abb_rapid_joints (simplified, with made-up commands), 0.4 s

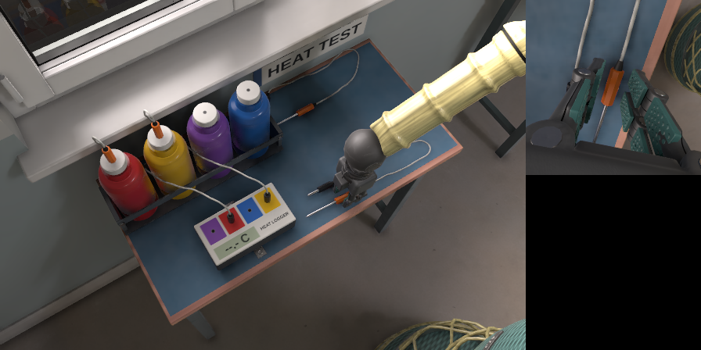R joints 134 24 37 119 118 49 173, 628 -89 33, 0 0 -100, -95 30 0, 31. Torso joints 447. Base. Camera 449 388 1195, 28 -29 -92, -71 -70 0
MoveAbsJ [133.7,23.8,37.2,118.8,118.3,48.6,172.5], v10, fine, tool0;
g_MoveTo 30.8;
Set_torso [447.3];
Set_base [0.0,0.0,0.0];

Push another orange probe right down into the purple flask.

MoveAbsJ [133.6,22.7,35.7,118.9,118.2,46.5,172.6], v30, fine, tool0;
